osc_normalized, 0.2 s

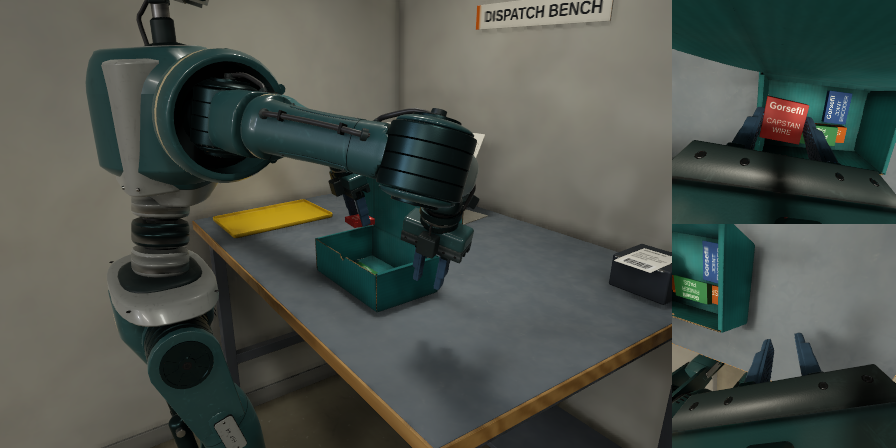R 383 -264 122, 7 27 -96, 45 -87 -21, 31. L 448 77 132, 26 -2 -97, -9 -100 0, 53. Base. Camera -159 -906 519, 46 83 -33, 87 -49 -3

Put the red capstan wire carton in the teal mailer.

[0.000, 0.000, 0.000, 0.000, 0.000, 0.000, 0.45, 0.031, -0.198, -0.120, 0.011, 0.006, 0.111, 0.21, 0.000, 0.000, 0.000]
